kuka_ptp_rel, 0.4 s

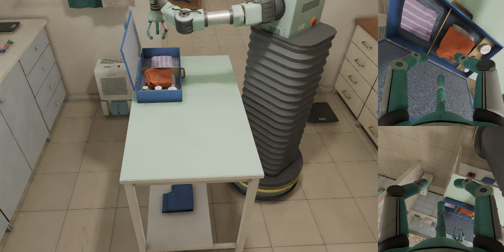R joints 83 57 -54 143 137 -127 3, 380 -224 1204, 34 13 -93, -56 82 -9, 60, tips 0 -38 147, 33 19 147, -33 19 147. L joints 77 58 -61 74 123 -128 80, 538 485 1116, 4 0 -100, -92 -39 -4, 58, tips 0 38 147, 32 -18 147, -32 -19 147. Torso joints 501. Base. Camera -805 1390 1855, 57 -48 -66, -65 -76 -1

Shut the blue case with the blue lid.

R: PTP_REL {A1 -0.11, A2 -0.04, A3 0.02, A4 -0.16, A5 -0.08, A6 -0.03, A7 -0.14}
R: GRIP(59.8)
L: PTP_REL {A1 2.78, A2 2.65, A3 1.39, A4 1.64, A5 -0.91, A6 2.78, A7 5.38}
L: GRIP(59.5)
